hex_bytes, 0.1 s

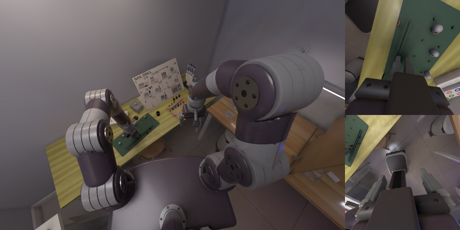R 97 561 322, 0 100 0, 99 0 14, 94. L -281 855 359, 0 100 -1, -83 1 56, 13. Base. Camera 1676, 0 84 54, 100 0 0

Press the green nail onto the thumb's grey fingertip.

8008008008008008000008007FF8007F08007F1DC0800800800
